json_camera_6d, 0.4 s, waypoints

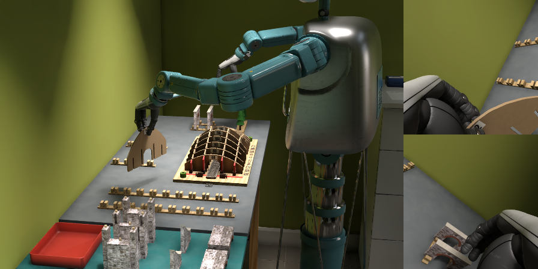R 109 -211 2638, 0 95 31, -94 -10 32, 26, tips 15 27 124, 24 67 126, 7 67 126. L -185 -12 2053, -6 93 35, 79 26 -56, 0, tips 15 -38 124, 24 -54 125, 6 -52 125. Base. Camera 817, 0 -95 -31
{"right": {"position": [0.109, -0.211, 2.638], "rotation": [-0.340, 0.296, -0.893, -0.941, -0.103, 0.324], "gripper": 0.026, "thumb": [0.015, 0.027, 0.124], "index": [0.024, 0.067, 0.126], "middle": [0.007, 0.067, 0.126]}, "left": {"position": [-0.185, -0.012, 2.053], "rotation": [0.612, -0.245, 0.752, 0.789, 0.261, -0.557], "gripper": 0.000, "thumb": [0.015, -0.038, 0.124], "index": [0.024, -0.054, 0.125], "middle": [0.006, -0.052, 0.125]}, "base": [0.000, 0.000, 0.000]}

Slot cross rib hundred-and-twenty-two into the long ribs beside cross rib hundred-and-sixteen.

{"right": {"position": [0.109, -0.211, 2.638], "rotation": [-0.340, 0.296, -0.893, -0.941, -0.103, 0.324], "gripper": 0.026, "thumb": [0.015, 0.026, 0.124], "index": [0.024, 0.067, 0.126], "middle": [0.007, 0.067, 0.125]}, "left": {"position": [-0.080, -0.076, 2.147], "rotation": [0.893, -0.145, 0.426, 0.449, 0.349, -0.822], "gripper": 0.000, "thumb": [0.016, -0.047, 0.121], "index": [0.023, -0.050, 0.123], "middle": [0.006, -0.047, 0.123]}, "base": [0.000, 0.000, 0.000]}
